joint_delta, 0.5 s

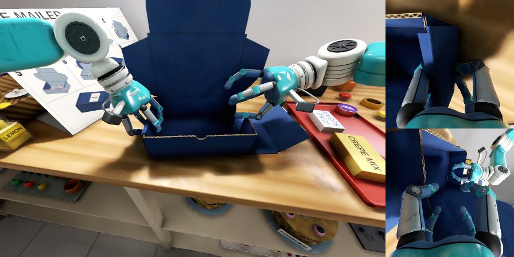R joints 44 47 -57 85 133 -50 -46, 458 -100 100, -5 92 -38, 62 33 72, 58, tips 0 -35 123, 36 0 124, 0 36 123, -35 0 123. L joints 48 38 -58 97 70 -73 18, 435 103 29, 1 -35 -93, -75 62 -24, 15, tips 0 15 118, 12 0 119, 0 -13 119, -18 0 118. Torso joints 530. Base. Head 0 41. Camera 160 0 272, 75 0 -66, 0 -100 0

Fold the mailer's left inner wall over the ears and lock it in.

R496493500486504492492502t500498500i500500500m500500500r490500501 L550455451466462424551485t500494497i485500489m500516489r516500492
